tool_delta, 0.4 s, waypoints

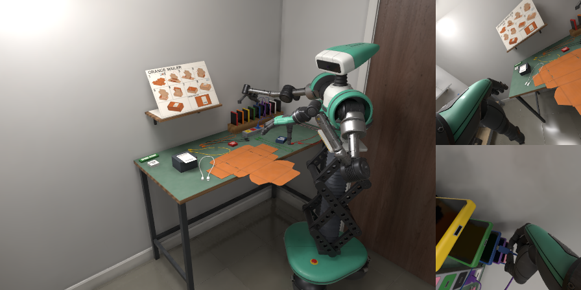R 289 730 2359, 74 66 17, -25 3 97, 0, tips 11 36 106, 19 55 106, 7 45 63, -10 43 56, -22 42 51. L 242 556 1271, -23 96 15, 82 27 -51, 96, tips 15 12 123, 21 -106 124, 4 -106 125, -13 -107 122, -28 -104 102. Base. Camera 1763, -2 42 91, 100 4 0

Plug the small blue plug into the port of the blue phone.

R505498499498486506500t508516491i502487493m500500500r500500500l500500500 L500498501500500500500 B500500500
